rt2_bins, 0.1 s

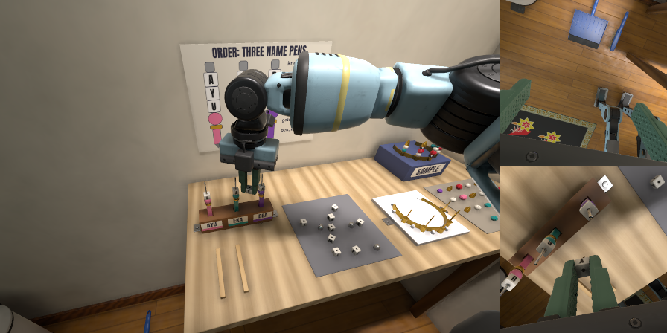R 548 -132 156, 0 0 -100, -56 -83 0, 14. L 489 381 245, 0 0 -100, 0 -100 0, 110. Base. Head -18 36. Camera 223 -27 463, 77 -25 -59, -31 -95 0

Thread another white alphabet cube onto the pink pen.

0 133 139 135 128 127 143 254 128 128 128 128 128 128 0 128 128 128 128 128
